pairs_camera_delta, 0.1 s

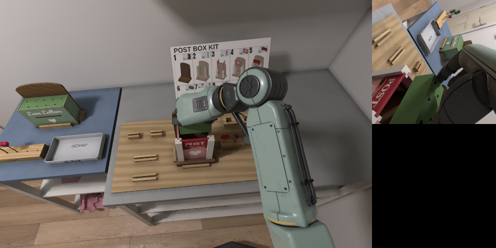R 23 -15 572, 2 10 99, -100 8 1, 68, tips 19 -5 149, 20 109 150, 8 54 76, -13 51 68. Base. Camera 1506, -5 -57 -82

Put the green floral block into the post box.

position x=-3 y=+8 z=+14 rotation rx=+0.3 ry=-0.5 rz=+0.1 grip=-15 thumb thumb_x=+1 thumb_y=+12 thumb_z=+2 index index_x=+1 index_y=-12 index_z=+1 middle middle_x=+0 middle_y=+0 middle_z=+0 ring ring_x=+0 ring_y=+0 ring_z=+0 | base forward=+0 left=+0 turn_left=+0.0
